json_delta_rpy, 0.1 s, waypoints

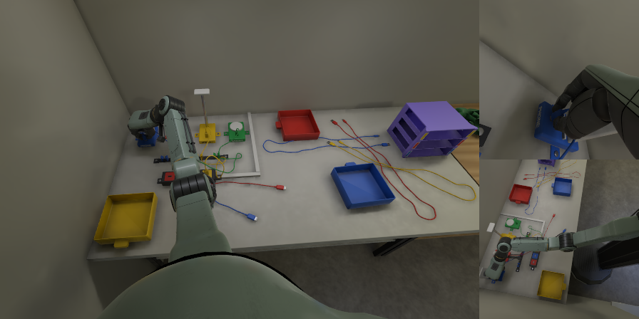R 848 163 45, 29 12 -95, 40 88 24, 0, tips 13 47 147, 24 71 151, 8 54 76, -13 51 67. Base. Head -17 51. Camera 101 -23 721, 60 -18 -78, -29 -96 0

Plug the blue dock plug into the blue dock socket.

{"arm": {"position": {"x": -3.7, "y": 1.3, "z": -9.4}, "rotation": {"roll": -0.4, "pitch": 0.7, "yaw": -0.4}, "thumb": {"thumb_x": 9.2, "thumb_y": 21.6, "thumb_z": -7.7}, "index": {"index_x": 1.9, "index_y": -26.6, "index_z": -10.6}, "ring": {"ring_x": 0.0, "ring_y": -0.5, "ring_z": 0.0}}, "base": {"forward": -0.2, "left": 0.0, "turn_left": 0.0}, "head": {"pan": 0.2, "tilt": 0.0}}
